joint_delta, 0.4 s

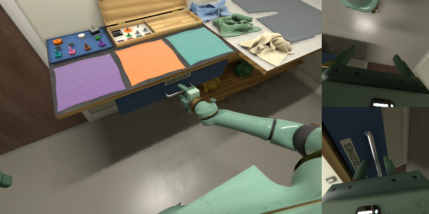R joints 20 47 -40 95 -33 -35 12, 581 -329 694, 94 0 -33, -33 0 -94, 46. L joints 68 63 -40 140 154 -149 132, 360 270 932, 0 0 -100, 0 100 0, 110. Torso joints 223. Base. Head -26 54. Camera 183 -32 1246, 52 -25 -81, -43 -90 0

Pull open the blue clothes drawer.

R501500500500502499499482 E500500
